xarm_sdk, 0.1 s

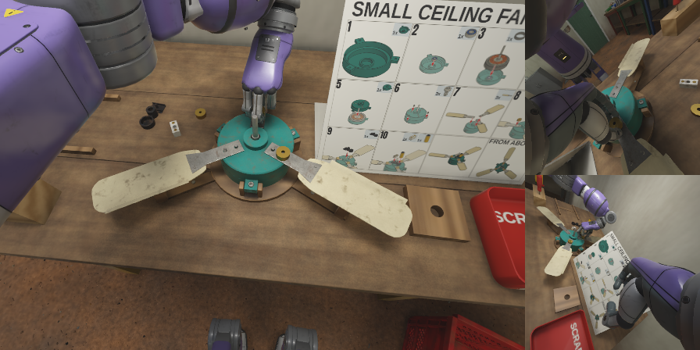R 364 -416 323, 0 -1 -100, 74 67 0, 16, tips 17 25 106, 17 69 108, 6 44 74, -10 40 66. L 511 47 96, -1 -1 -100, 99 -17 0, 20, tips 16 -29 124, 24 -64 125, 6 -63 125, -10 -43 56. Base. Head 6 61. Camera 159 6 470, 48 5 -88, 10 -100 0
right.set_servo_cartesian([364.3, -415.7, 323.0, -179.9, 0.4, 132.3])
right.set_gripper_position(140)
right.move_thumb(16.7, 25.3, 106.2)
right.move_index(17.3, 68.7, 107.9)
right.move_middle(6.3, 43.5, 74.0)
right.move_ring(-9.9, 40.5, 66.0)
left.set_servo_cartesian([511.2, 47.4, 95.9, -179.7, 0.5, 80.2])
left.set_gripper_position(174)
left.move_thumb(15.5, -28.8, 124.4)
left.move_index(24.0, -63.8, 125.2)
left.move_middle(5.7, -63.1, 125.3)
left.move_ring(-9.9, -42.6, 55.9)
base.move(0.0, 0.0, 0.0)
head.move(5.6, 61.3)

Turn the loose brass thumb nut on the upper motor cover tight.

right.set_servo_cartesian([364.1, -415.6, 323.1, -179.9, 0.4, 132.3])
right.set_gripper_position(142)
right.move_thumb(16.6, 25.3, 106.1)
right.move_index(17.3, 68.6, 107.9)
right.move_middle(6.3, 43.1, 73.6)
right.move_ring(-9.9, 40.5, 66.1)
left.set_servo_cartesian([511.3, 49.3, 96.4, -180.1, -0.1, 94.0])
left.set_gripper_position(191)
left.move_thumb(15.0, -28.3, 124.1)
left.move_index(23.9, -66.3, 125.1)
left.move_middle(5.7, -65.7, 125.3)
left.move_ring(-9.9, -42.2, 56.1)
base.move(0.0, -0.3, 0.0)
